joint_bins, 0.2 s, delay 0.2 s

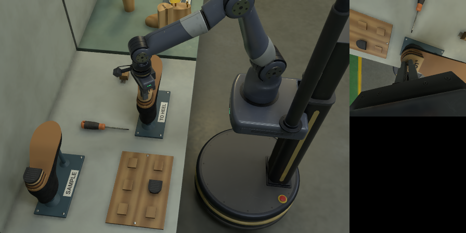R joints -22 34 75 0 70 166, 512 185 1037, 0 1 -100, 58 -81 0, 8. Torso joints 526. Base. Camera 291 1036 2067, 7 -60 -80, -99 -13 0

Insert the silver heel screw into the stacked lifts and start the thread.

128 128 128 128 129 128 52 128 128 128 128
